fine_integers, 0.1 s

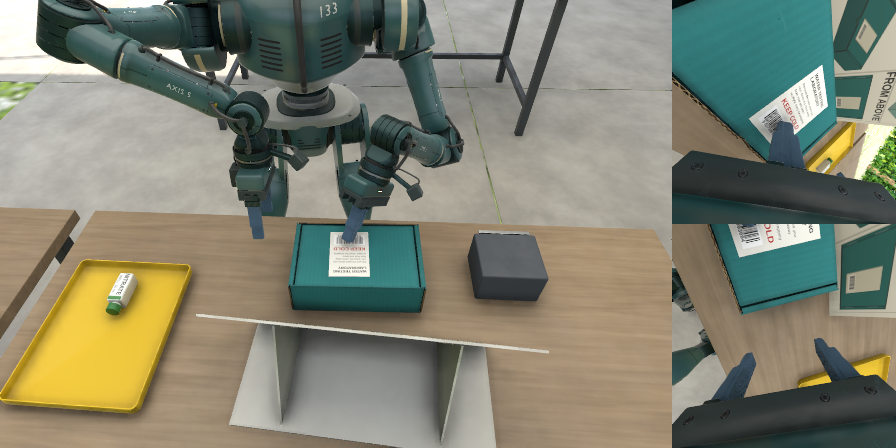R 439 -99 134, 21 -2 -98, 97 -12 21, 82. L 463 66 93, 39 -41 -82, 56 -60 57, 0. Base. Camera 1037 6 731, -69 4 -72, 9 100 -3
43949,-9865,13351,22352,19676,2120,8211,46321,6596,9272,23826,9422,3030,0,0,0,0

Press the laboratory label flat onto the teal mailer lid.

43972,-9858,13319,22354,19679,2110,8211,46327,6594,9376,23870,9447,2966,23,6,-5,-1
